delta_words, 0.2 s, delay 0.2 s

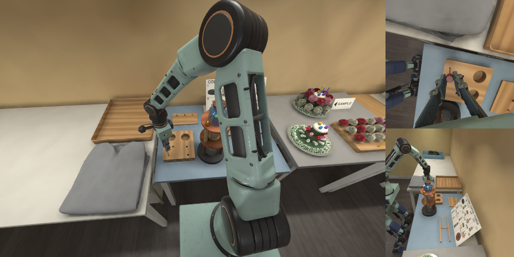R -140 620 402, -1 100 0, -53 -1 85, 20. Base. Camera 763, 0 76 64, 100 0 0

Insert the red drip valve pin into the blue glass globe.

R up 59 close 5 B500500500
